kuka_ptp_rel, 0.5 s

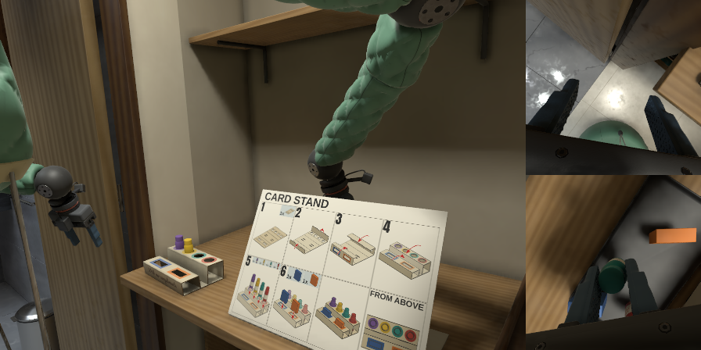R joints 86 37 -124 90 62 -60 116, 832 -285 122, 24 -25 -94, -72 -69 0, 26. L joints -13 62 -32 135 15 -77 81, 425 360 109, 35 14 -93, 38 -92 0, 71. Torso joints 926. Base. Camera -34 -711 464, 75 63 -18, 63 -77 -6

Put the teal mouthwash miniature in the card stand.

R: PTP_REL {A1 2.66, A2 -6.85, A3 1.52, A4 4.27, A5 -0.22, A6 -1.24, A7 -6.04}
R: GRIP(22.0)
L: PTP_REL {A1 0.04, A2 -0.48, A3 -0.32, A4 -0.64, A5 -0.42, A6 0.29, A7 -0.19}
SET_torso({t1 6.2})
